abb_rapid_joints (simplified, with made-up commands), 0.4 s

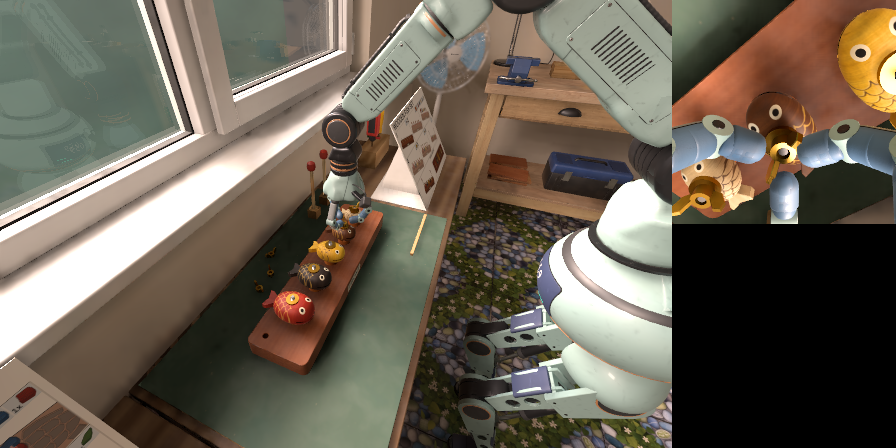R joints -4 38 93 -1 40 -18, 518 38 112, -1 0 -100, 92 38 -1, 22, tips 0 -21 131, 15 9 130, -15 9 130. Torso joints 254. Base. Camera 295 598 592, 31 -71 -63, -92 -39 -1
MoveAbsJ [-4.0,38.3,92.8,-1.0,40.2,-17.7], v10, fine, tool0;
g_MoveTo 21.5;
Set_thumb [0.0,-20.9,130.8];
Set_index [15.0,9.0,129.9];
Set_middle [-15.5,9.1,129.8];
Set_torso [253.8];
Set_base [0.0,0.0,0.0];

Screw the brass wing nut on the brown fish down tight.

MoveAbsJ [-3.9,38.9,92.9,-1.0,39.5,-17.7], v20, fine, tool0;
g_MoveTo 31.8;
Set_thumb [0.0,-22.9,132.8];
Set_index [22.1,12.5,133.5];
Set_middle [-21.4,12.6,133.3];
Set_base [0.0,-0.1,0.0];
